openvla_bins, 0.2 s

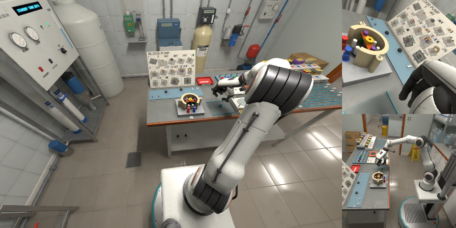R 359 -115 844, 0 64 77, -68 -56 47, 17, tips 24 39 155, 24 94 156, 9 62 105, -14 57 94, -30 55 85. Base. Camera 671, 0 -64 -77

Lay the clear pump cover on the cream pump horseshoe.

137 131 132 127 133 136 32 128 128 128 128 128 129 128 128 128 128 128 128 128 128 128 128 128 128
